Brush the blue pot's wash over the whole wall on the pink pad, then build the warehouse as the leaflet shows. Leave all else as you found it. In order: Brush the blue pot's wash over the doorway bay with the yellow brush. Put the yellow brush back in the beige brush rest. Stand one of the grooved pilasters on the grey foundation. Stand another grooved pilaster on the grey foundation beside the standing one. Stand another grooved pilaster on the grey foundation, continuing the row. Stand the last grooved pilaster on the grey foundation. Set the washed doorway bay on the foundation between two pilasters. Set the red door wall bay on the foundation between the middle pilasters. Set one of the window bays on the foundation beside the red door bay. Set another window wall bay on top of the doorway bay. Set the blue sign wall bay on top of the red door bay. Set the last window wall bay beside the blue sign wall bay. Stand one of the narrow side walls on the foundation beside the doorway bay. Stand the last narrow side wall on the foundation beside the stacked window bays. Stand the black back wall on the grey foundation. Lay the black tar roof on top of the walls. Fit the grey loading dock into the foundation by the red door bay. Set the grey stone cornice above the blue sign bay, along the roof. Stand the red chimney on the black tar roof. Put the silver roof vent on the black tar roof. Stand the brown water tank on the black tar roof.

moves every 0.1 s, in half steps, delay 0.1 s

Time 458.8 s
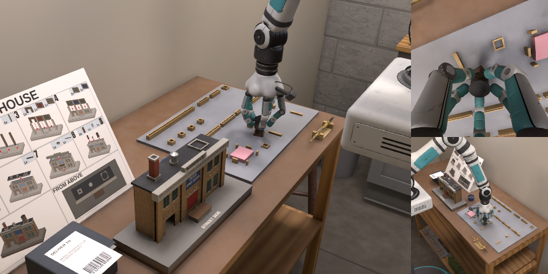C530 R541657555499600501404499528034t500476646i523492647m515520647r485521647l476493647e568503517

Rt500505500i495502500m497496500r503496500l505501500
Rt500505500i495502500m497495500r503496500l505501500
Rt500501500i498501499m498498499r501498499l502500499
Rt500505497i491503495m494493495r505493495l509503495
Rt500510494i485505491m490487491r509487491l515505491
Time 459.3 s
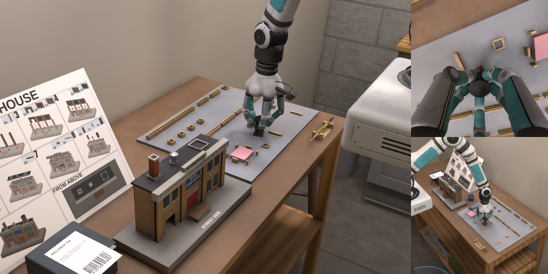C530 R541657555499600501404499528028t500479647i521493647m513518648r487518647l479493647e568503517

R501490498t500513493i482506489m489484489r511485490l519506489
R501478498l518506490
R501474498m490485490
R503478500
R503486500
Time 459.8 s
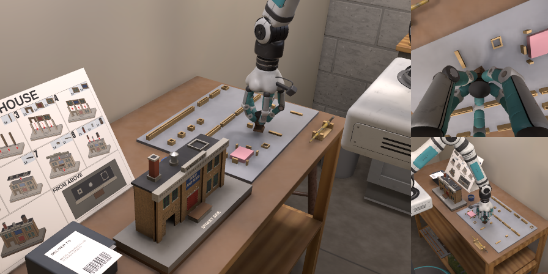C530 R541653555499600501404499528025t500480646i519494646m512517646r487517646l480493646e569500515

hold
hold
hold
R493488482
R482474464
R470462446500502500500
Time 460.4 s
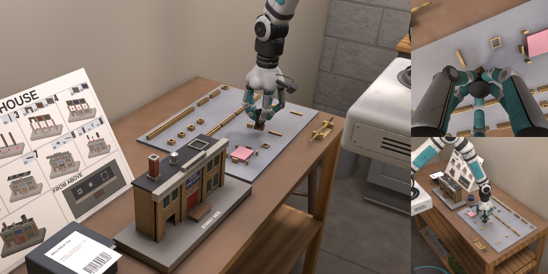C530 R540650553499600501404499527025t500480646i519494646m512517646r487517646l480493646e569497512

R465454432500506500500
R461450424502508501500
R458450422502508501500i483505491m490486491r511486491l517507490
R458452422502508501500
R458454422502508501500
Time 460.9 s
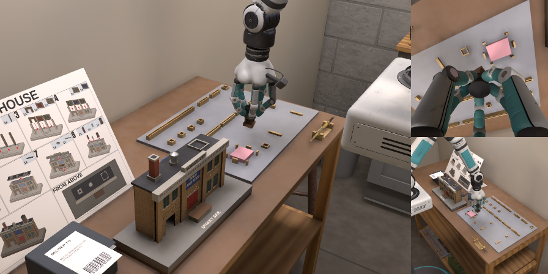C530 R529638534499600503406498533025t500480646i519494646m512517646r487517646l480494646e568487495

R458454422502508501500
R458454422502510501500
R456456421502510501500
R456458421502510501500
R458460419502512501500
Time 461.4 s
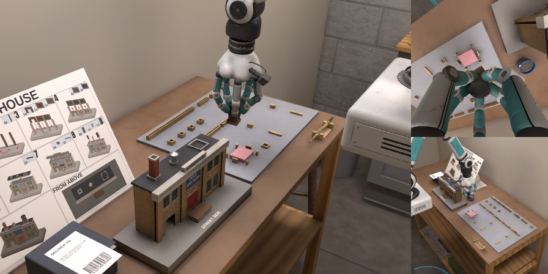C530 R518627515499600506409497541025t500480646i519494646m513517646r487517646l480494646e569481482

R458462419502512501500
R458468419502510501500
R456474418502510501500
R456488418502510501500
R460502423502510501500
